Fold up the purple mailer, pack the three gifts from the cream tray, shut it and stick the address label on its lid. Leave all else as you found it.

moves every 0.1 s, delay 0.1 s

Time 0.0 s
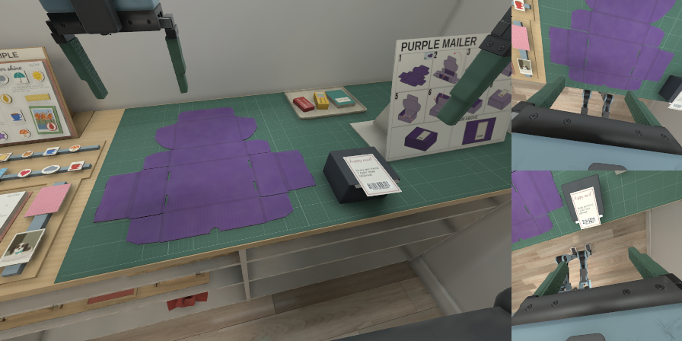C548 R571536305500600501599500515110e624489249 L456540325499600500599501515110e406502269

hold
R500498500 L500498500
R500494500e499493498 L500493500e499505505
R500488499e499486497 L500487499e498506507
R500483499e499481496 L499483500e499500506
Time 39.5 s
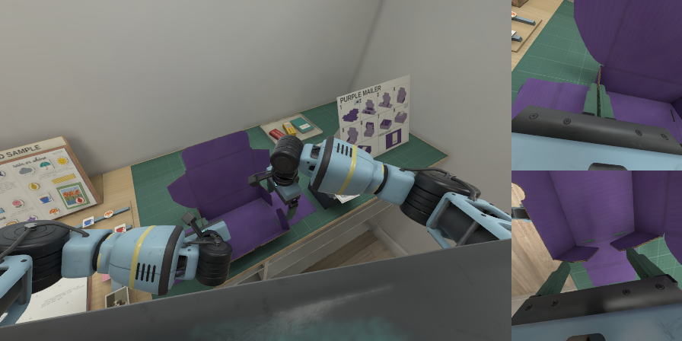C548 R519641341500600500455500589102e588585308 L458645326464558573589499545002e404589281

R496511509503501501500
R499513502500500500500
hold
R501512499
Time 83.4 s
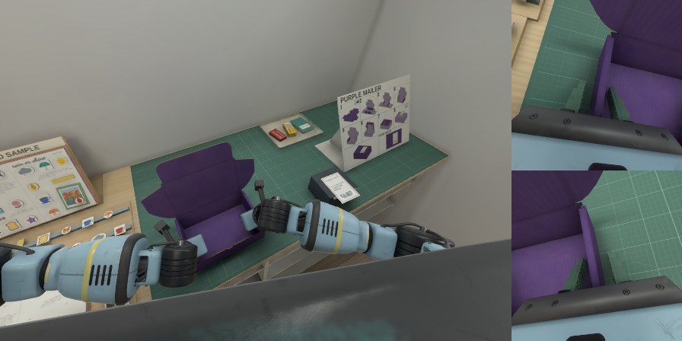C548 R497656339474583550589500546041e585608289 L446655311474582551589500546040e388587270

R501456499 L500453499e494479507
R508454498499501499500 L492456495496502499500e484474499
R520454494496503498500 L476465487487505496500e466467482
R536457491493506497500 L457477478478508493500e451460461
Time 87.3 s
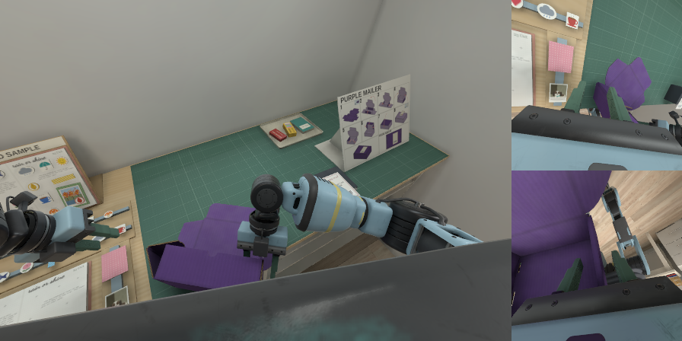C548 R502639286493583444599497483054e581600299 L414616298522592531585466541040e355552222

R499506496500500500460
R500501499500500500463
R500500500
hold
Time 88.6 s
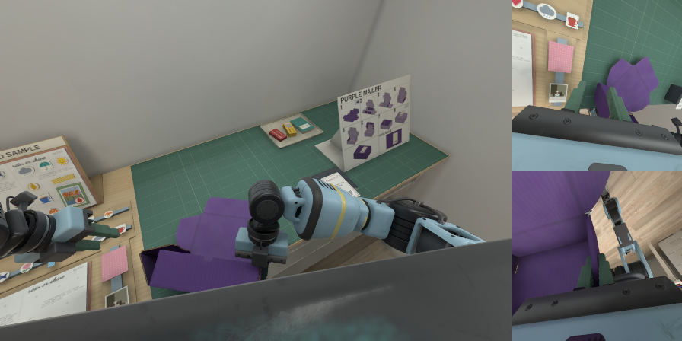C548 R502637284495590456599498484010e581599300 L414616298522592531585466541040e355552222

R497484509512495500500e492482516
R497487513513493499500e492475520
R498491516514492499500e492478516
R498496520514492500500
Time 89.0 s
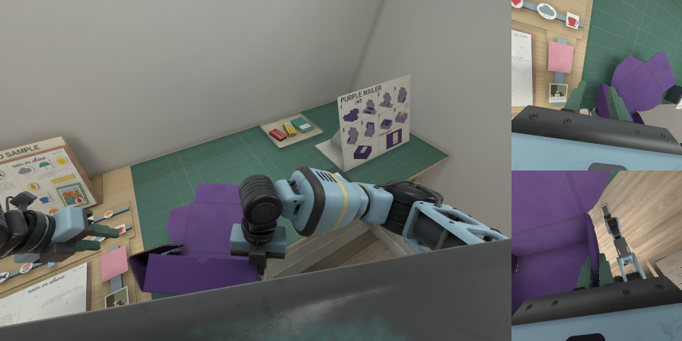C548 R501631288499597474600499493009e577592306 L414616298522592531585466541040e355552222

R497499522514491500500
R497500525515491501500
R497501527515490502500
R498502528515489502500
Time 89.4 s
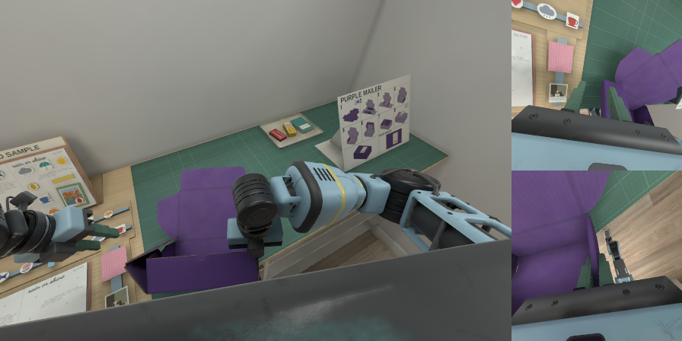C548 R499630298501600496600500507009e575586310 L414616298522593531585466541040e355552222

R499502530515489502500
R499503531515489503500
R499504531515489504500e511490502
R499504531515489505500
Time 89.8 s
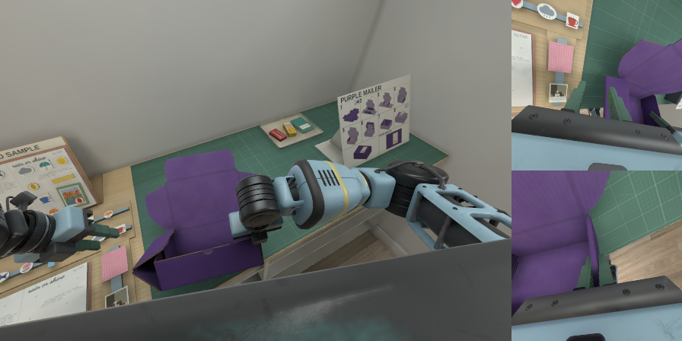C548 R499632314495597522597499526009e578581312 L414616298522592531585466541040e355552222

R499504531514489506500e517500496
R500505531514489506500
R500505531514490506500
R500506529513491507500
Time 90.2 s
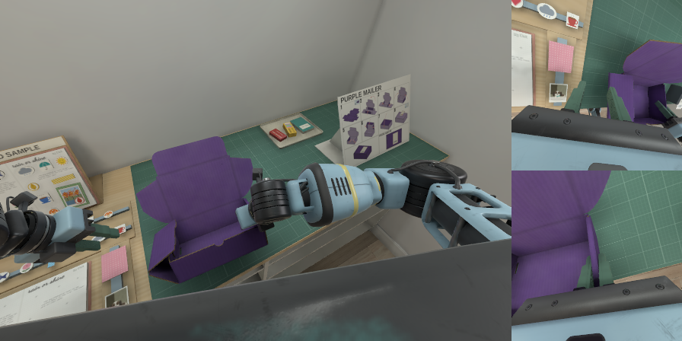C548 R499634328482590540591499542009e585581310 L414616298522592531585466541040e355552222

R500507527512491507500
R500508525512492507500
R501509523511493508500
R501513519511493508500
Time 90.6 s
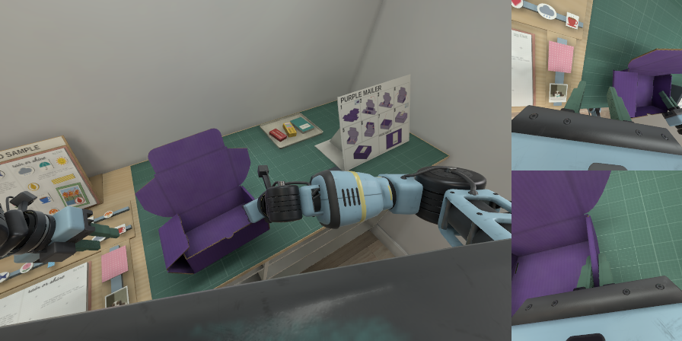C548 R499637338470580552585499552009e591582307 L414616298522592531585466541040e355552222

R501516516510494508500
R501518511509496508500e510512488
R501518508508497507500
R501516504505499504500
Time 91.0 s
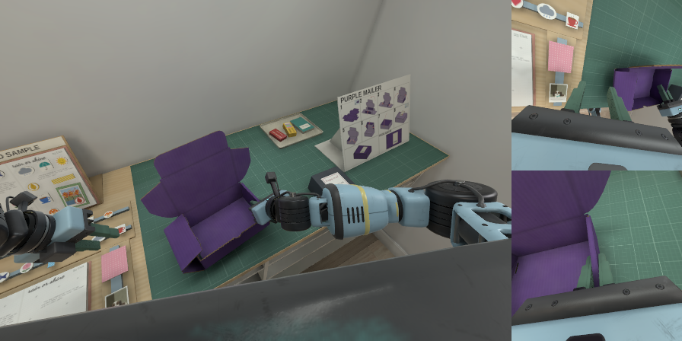C548 R500646344456566560580499559009e597588301 L414616298522592531585466541040e355552222

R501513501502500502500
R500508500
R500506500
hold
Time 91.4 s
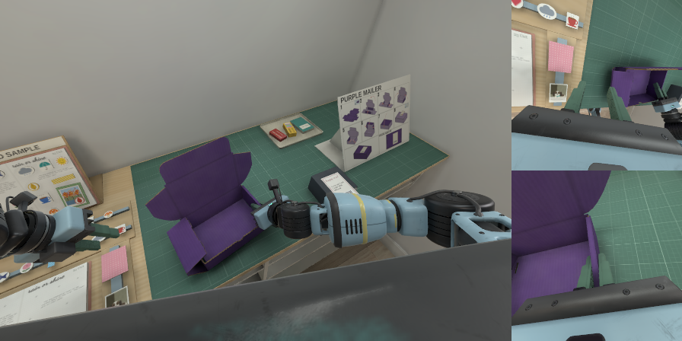C548 R500649345455564562580500560009e598590299 L414616298522592531585466541040e355552222

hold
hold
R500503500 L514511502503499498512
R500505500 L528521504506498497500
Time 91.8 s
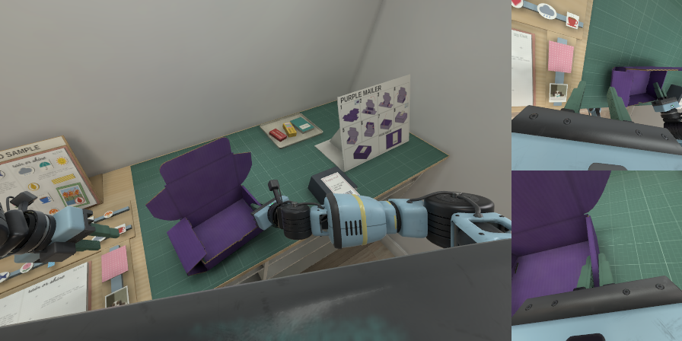C548 R500650345454564562580500560009e598591299 L416618299523592533584464541050e355553223

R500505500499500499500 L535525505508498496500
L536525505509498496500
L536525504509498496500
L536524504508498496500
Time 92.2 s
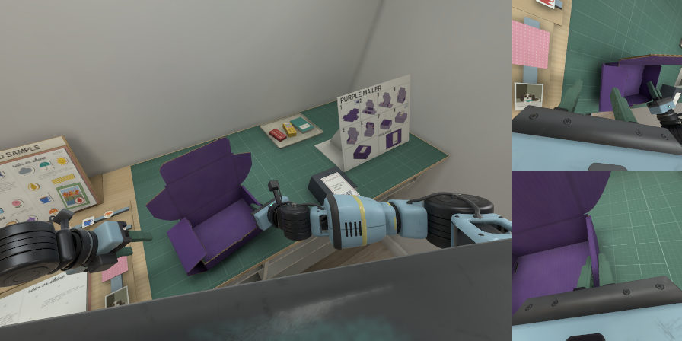C548 R500650345454563563580499560009e597591299 L430628300526586543581456539052e357560230

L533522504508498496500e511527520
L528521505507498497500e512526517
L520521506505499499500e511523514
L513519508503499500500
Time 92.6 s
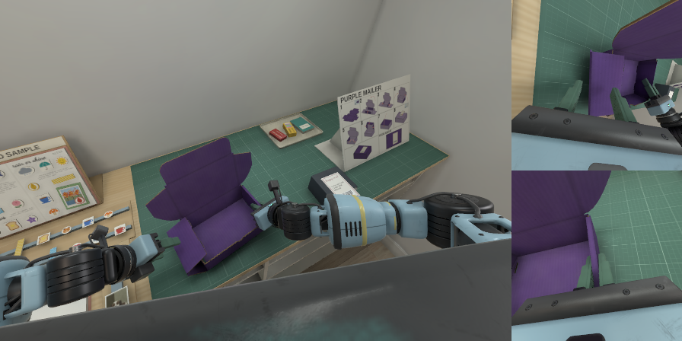C548 R500650345454563563580499560009e597591299 L444638302529580552578448536052e361572238

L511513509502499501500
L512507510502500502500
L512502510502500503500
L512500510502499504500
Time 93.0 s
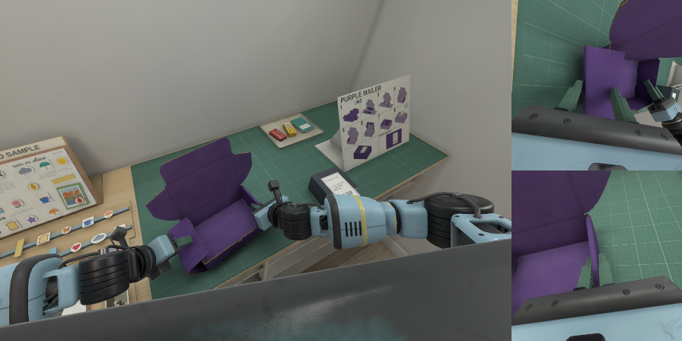C548 R500650345454563562580499560009e598591299 L449643306527579555579449535052e366579244

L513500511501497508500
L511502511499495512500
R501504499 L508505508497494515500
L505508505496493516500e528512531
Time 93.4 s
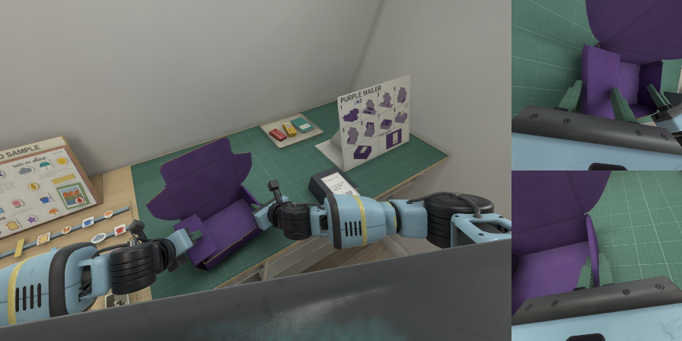C548 R500650345454563562580499560009e597591299 L454643310512582556583460539052e373585253

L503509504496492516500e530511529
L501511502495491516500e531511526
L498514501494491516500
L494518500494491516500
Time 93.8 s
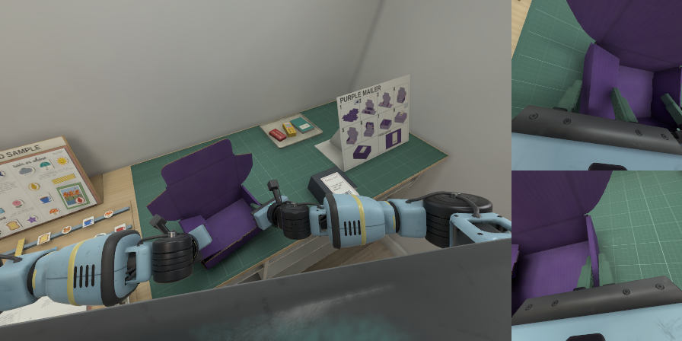C548 R500650346454563562580499560009e597591299 L456646312487584553585481550054e386590267

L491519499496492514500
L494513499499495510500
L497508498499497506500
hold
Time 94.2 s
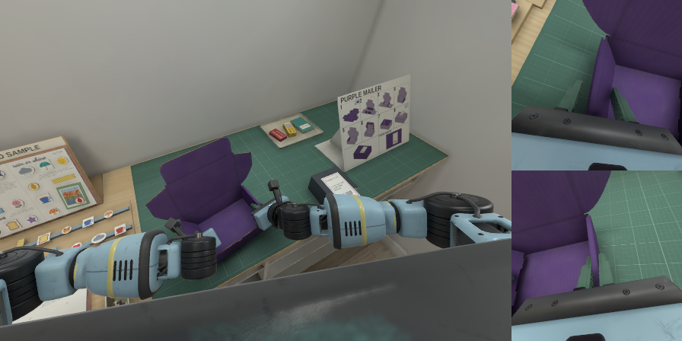C548 R500650345454563562580499559009e597591299 L454652312468582547581499559052e396595271

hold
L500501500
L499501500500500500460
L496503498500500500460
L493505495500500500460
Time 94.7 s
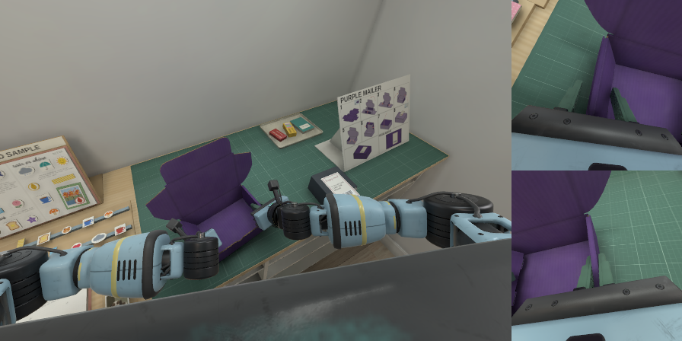C548 R500650345454563562580499560009e597591299 L454653311467582546581500559052e397596271

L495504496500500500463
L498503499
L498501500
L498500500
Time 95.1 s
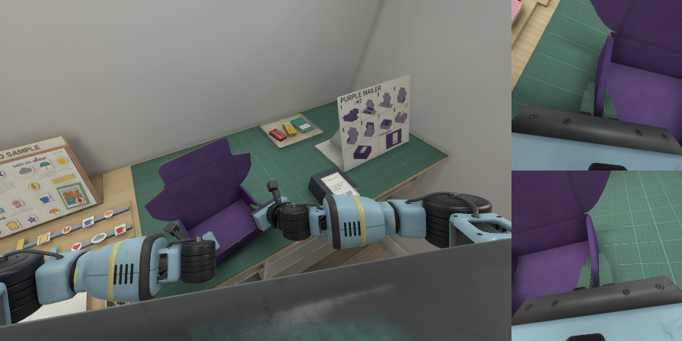C548 R499650345454564562580500560009e597592299 L452654310466582546580500559009e396596270

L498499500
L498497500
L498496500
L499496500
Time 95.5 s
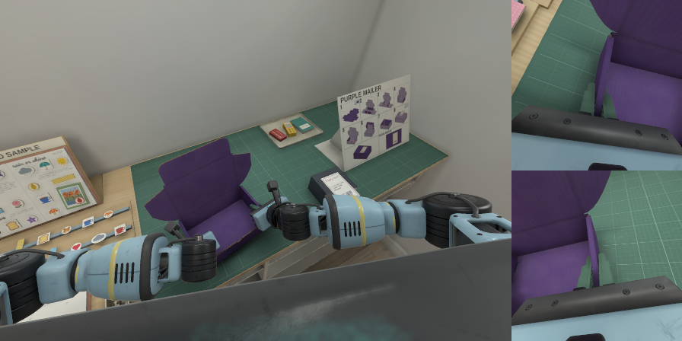C548 R499650344454564562580500560009e597592299 L452653310465582545580502559008e396596270

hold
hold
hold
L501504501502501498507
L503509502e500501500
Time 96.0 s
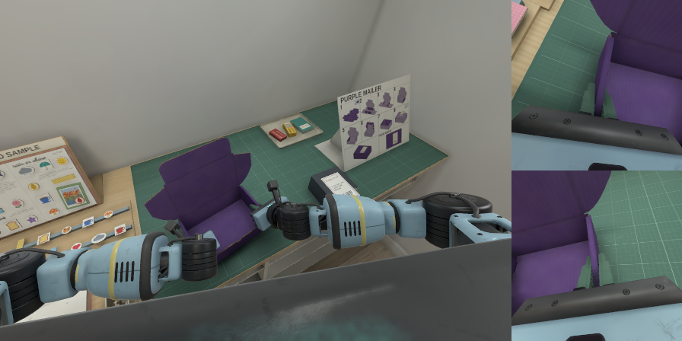C548 R499650344454564562580501560009e597591299 L452653310465582545580502560008e397596271

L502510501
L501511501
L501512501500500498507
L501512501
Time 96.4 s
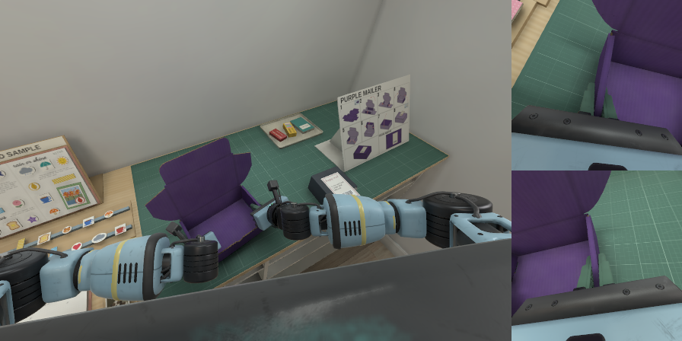C548 R500650345454564562580499560009e597591299 L452655311465582546581501559009e397596271

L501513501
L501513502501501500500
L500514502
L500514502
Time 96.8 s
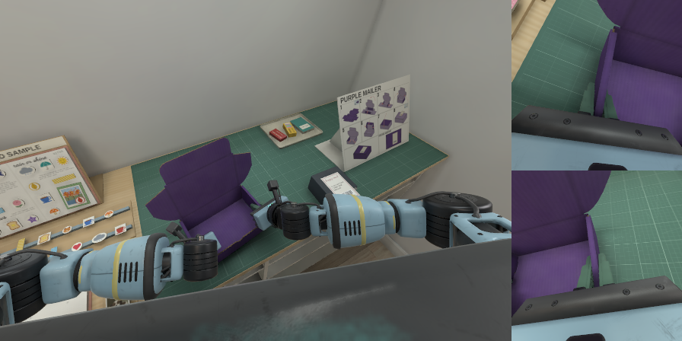C548 R500650345454564562580499560009e597591300 L453656311467583544580500560010e397597271

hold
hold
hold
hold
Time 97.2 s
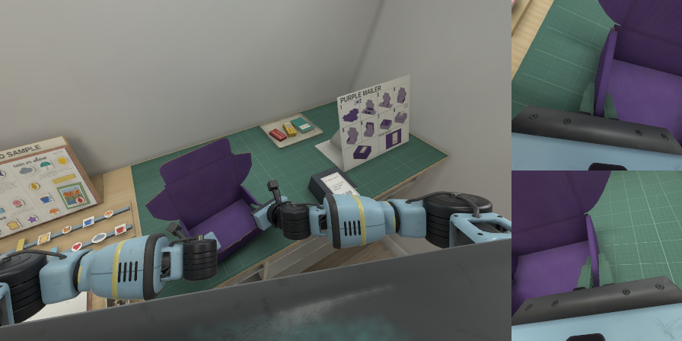C548 R500650345454564562580499560009e597591300 L453656311467584544580500560010e397597271

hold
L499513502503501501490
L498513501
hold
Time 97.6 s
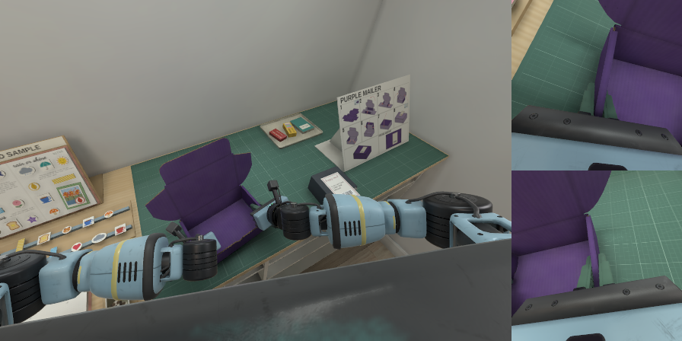C548 R500650345454564562580499560009e597591300 L453656310467584544580500560009e397597270

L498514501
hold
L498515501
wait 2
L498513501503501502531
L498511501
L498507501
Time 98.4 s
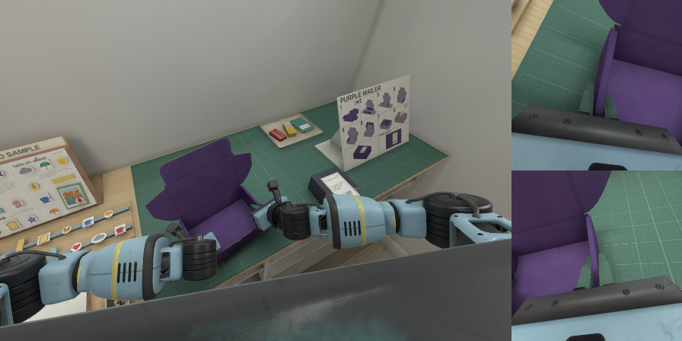C548 R500650345454564562580499560009e597591299 L453657310468584544580500559026e397597270

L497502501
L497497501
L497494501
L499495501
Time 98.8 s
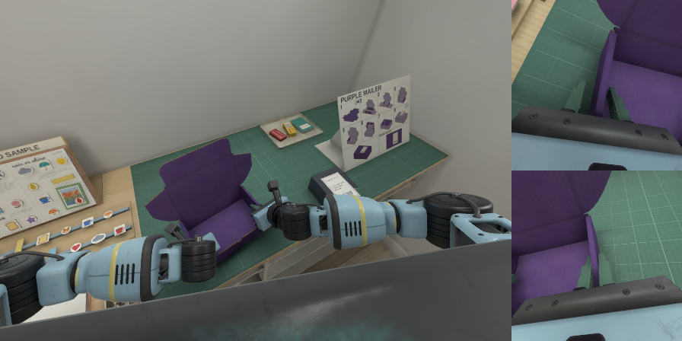C548 R500650344454564562580499560009e597591299 L452655310467583545580500559040e396597270

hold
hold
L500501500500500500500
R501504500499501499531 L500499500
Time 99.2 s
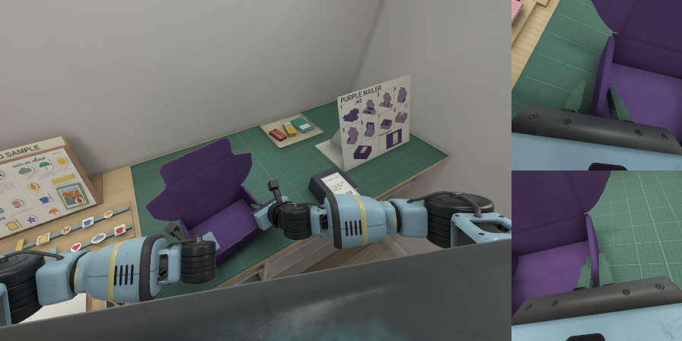C548 R500650345454564562580499560009e598591299 L452654310466582546581500559040e396596270

L500487500e498493505
L500473500e496488507
R500501500500500500500 L500463499e496486508
L497460498499501499500e493485507
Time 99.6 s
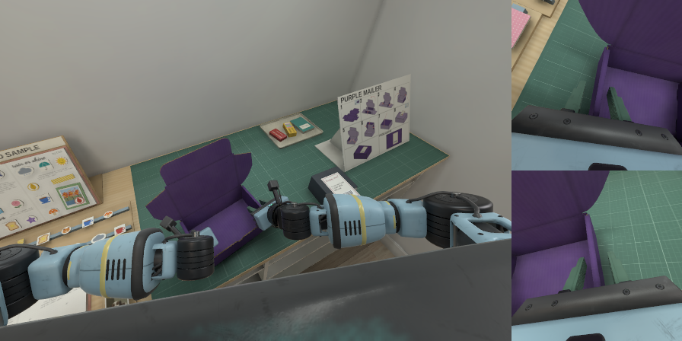C548 R500650345455564562580499559040e597591299 L452645310467582547581499559040e395594271

L486465494494504498500e479480498
R500499500 L473472490488508495500e463474485
R500490499 L459483484483512492500e448468467
R500482498 L450495478479514491500e443465452
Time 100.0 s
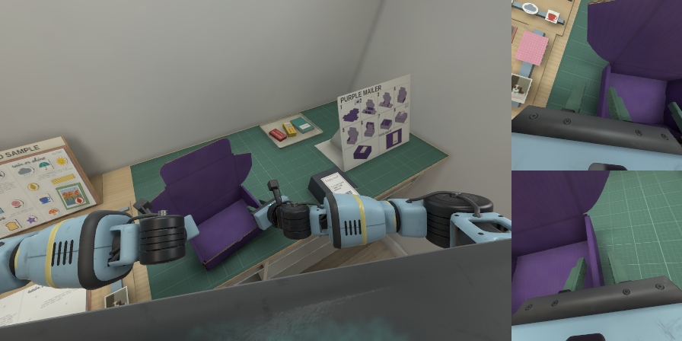C548 R500650345455564562580499559040e597591299 L444631307475589539586501552040e386584270

R499473499 L447497477478515490500
R502469499499500500500e505481508 L449497478478516490500
R513464495495503498500 L455498480480514491500
R525459491492506496500 L464498484484511492500
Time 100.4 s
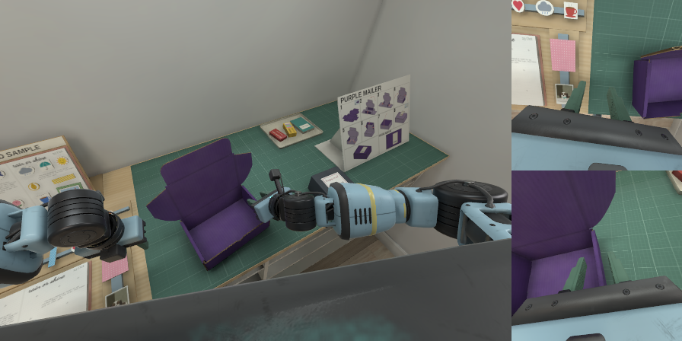C548 R501637345456565561581500559040e600585302 L422629297495599511595502530040e364569248

R538460485488509495500 L479499491491506495500
R549464481484512494500 L493500497
R553466480482513493500e529463492
R554466480482513492500e528463490
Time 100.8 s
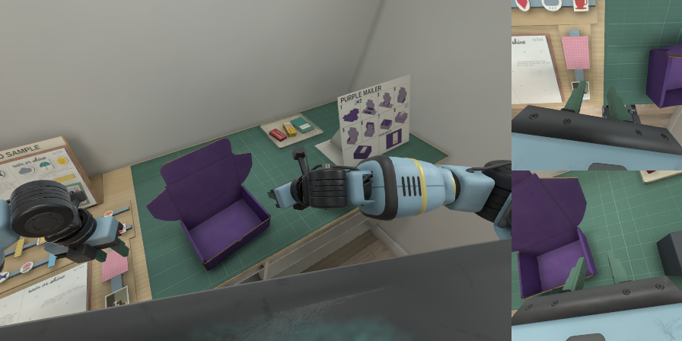C548 R519619338470579553589504545040e610572301 L414629294502600500597498523040e360564239

R553466479482514492500e527466485
R553466478481514493500e526470481
R552464479482514493500e524472479
R551467479482513493500e521477479
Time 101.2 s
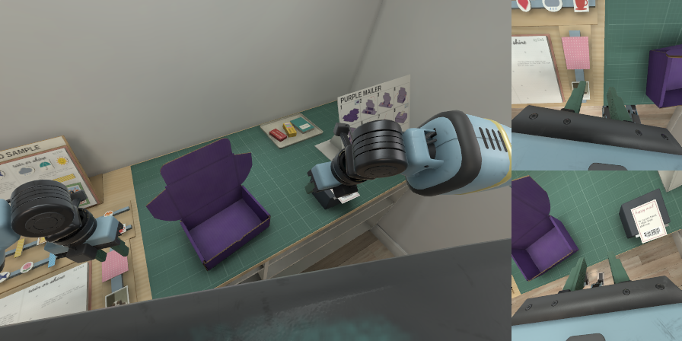C548 R542603329487593534597504525040e623557294 L414629294501600500597499523040e360564239

R545469481484511494500
R536476485487509495500
R521485492493506496500
hold
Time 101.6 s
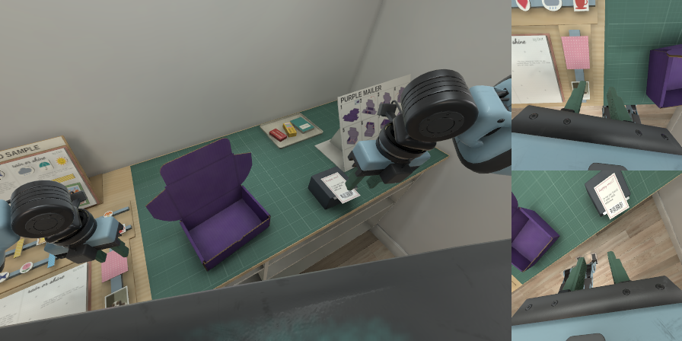C548 R559591321498599516599500510040e631548285 L414628294501600500597499523040e359564239

hold
hold
hold
B499498503
